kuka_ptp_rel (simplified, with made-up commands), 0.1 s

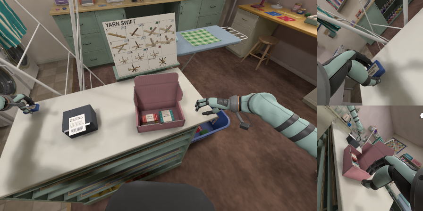R joints 29 60 -32 106 124 -49 -42, 451 -158 99, 15 45 -88, 28 84 47, 24, tips 13 21 104, 18 57 105, 4 58 105. L joints 15 80 -21 68 83 -40 29, 465 667 46, 7 4 -100, -90 -43 -8, 37, tips 13 -12 104, 17 -61 105, 3 -62 105. Torso joints 289. Base. Camera 113 6 551, 62 4 -78, 6 -100 0

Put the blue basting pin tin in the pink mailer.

R: GRIP(24.0)
L: PTP_REL {A1 -2.06, A2 2.99, A3 0.80, A4 5.77, A5 -1.34, A6 -0.40, A7 4.74}
L: GRIP(22.2)
